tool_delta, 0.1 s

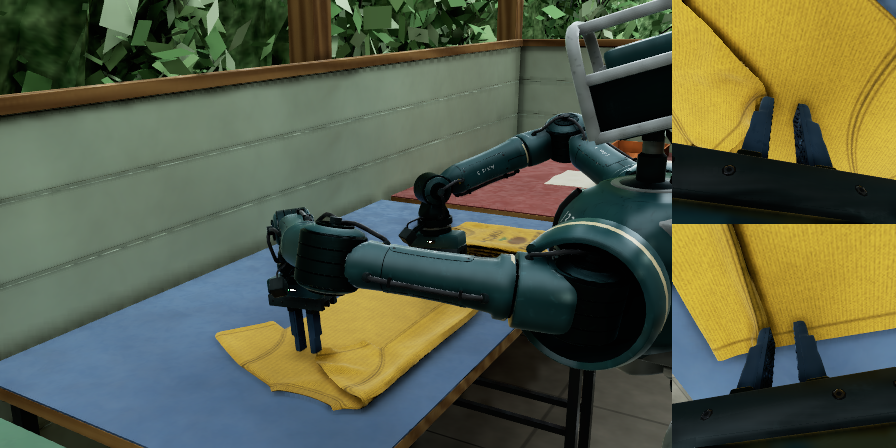R 201 544 1428, 8 99 -6, -83 10 55, 20. L -59 546 1180, 9 99 -5, -83 10 54, 21. Base. Camera 1354, -1 27 96, 100 2 0

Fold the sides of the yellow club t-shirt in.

R500506493496500500504 L500506493496500500502
